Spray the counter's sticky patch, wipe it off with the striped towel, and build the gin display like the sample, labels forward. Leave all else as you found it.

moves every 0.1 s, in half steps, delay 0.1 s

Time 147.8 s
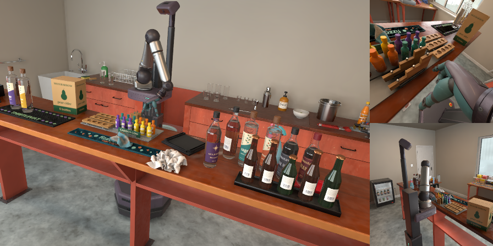C521 R447656675498595470400500507068t515490624i515603625m506544574r490540566l479539560e446529716

R415518494492564501500
R430522491494550501500
R455532494497532500500
R475540497
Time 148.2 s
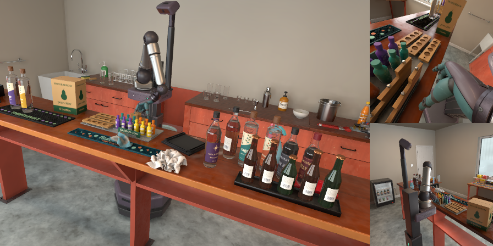C521 R435660674488594468407501538068t515490624i515603625m506544574r490540566l479539560e444532709

R492532501
hold
hold
hold
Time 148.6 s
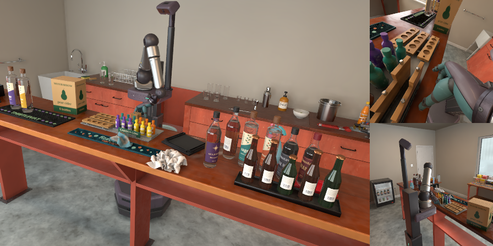C521 R434664673487594469408500540068t515490624i515603625m506544574r490540566l479539560e445535706

R499498502
hold
hold
hold
R502498501
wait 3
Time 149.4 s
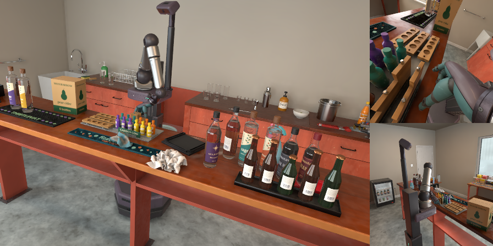C521 R434664673487594469408500540068t515490624i515603625m506544574r490540566l479539560e445535706

hold
R497512500
R497526498
R495532494
R492528487
